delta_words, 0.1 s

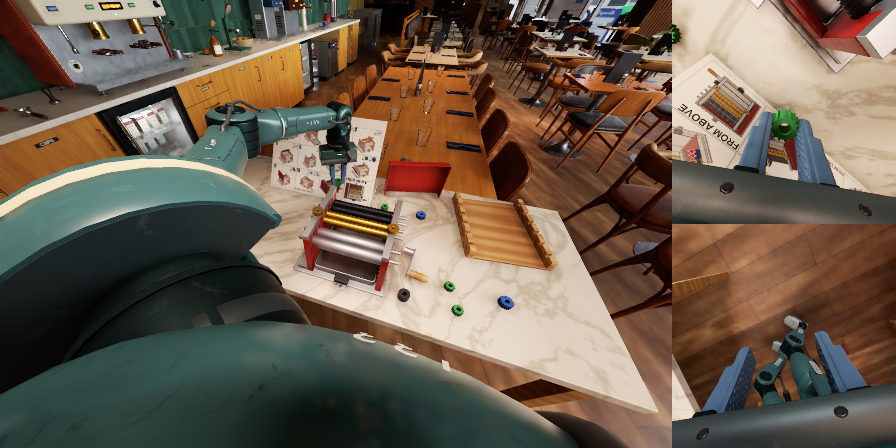R 451 315 -248, -2 100 -2, -23 -3 -97, 59. L 7 442 633, 1 100 -1, -98 0 -21, 23. Base. Head 48 46. Camera 568, 0 72 69, 100 0 0

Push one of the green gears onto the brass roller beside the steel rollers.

R right 0 L right 1 close 23 B488517500 E499500
